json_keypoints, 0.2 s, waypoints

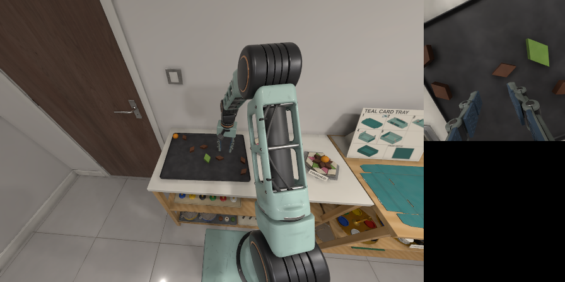R 533 96 86, 0 -1 -100, 13 99 -1, 47. Base. Camera 0 140 714, 68 4 -73, 6 -100 0
{"arm": {"points": [532.9, 97.0, 206.3, 529.0, 62.1, 86.7, 537.8, 129.0, 86.0]}, "base": [0.0, 0.0, 0.000]}

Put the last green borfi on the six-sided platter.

{"arm": {"points": [519.6, 146.7, 204.7, 514.7, 113.2, 84.7, 525.6, 179.7, 84.7]}, "base": [0.0, 0.1, 0.000]}
